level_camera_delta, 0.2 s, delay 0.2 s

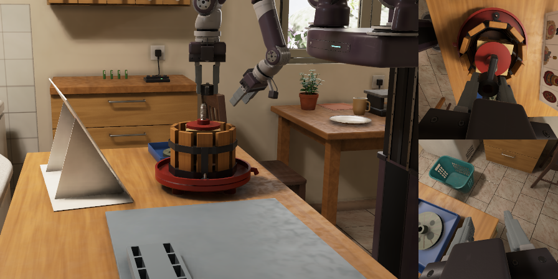R 109 302 1902, -51 73 46, 66 0 75, 54. L -3 203 1458, 0 100 0, -100 0 1, 34. Base. Camera 465, 0 23 97, 100 -1 0

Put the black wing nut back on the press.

R500500500 L490498490499500501490 B500500500
